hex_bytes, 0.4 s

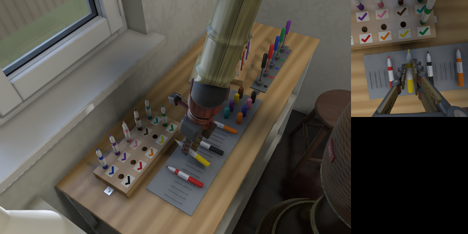R -2 689 476, -18 97 15, 61 0 79, 14. Camera 755, -4 76 65, 100 6 0

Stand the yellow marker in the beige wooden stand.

8BC8007297C1A22884FF3
